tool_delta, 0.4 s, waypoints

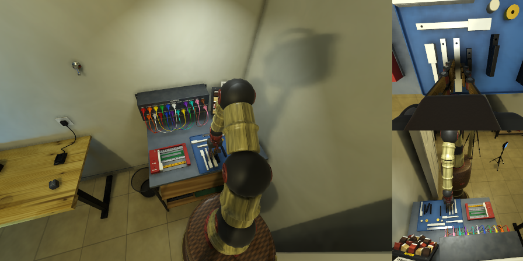R 122 929 555, 0 100 0, 97 0 25, 14. Base. Camera 964, 0 76 64, 100 0 0

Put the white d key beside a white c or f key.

R502493477500500500495 B500500500
